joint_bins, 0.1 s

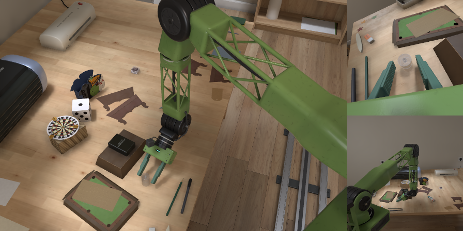R joints -2 75 107 77 55 -2, 713 213 30, -23 79 -57, 96 28 0, 52. Torso joints 864. Camera 109 617 1146, 51 -45 -73, -65 -76 1

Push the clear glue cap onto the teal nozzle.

128 128 128 128 128 128 127 128
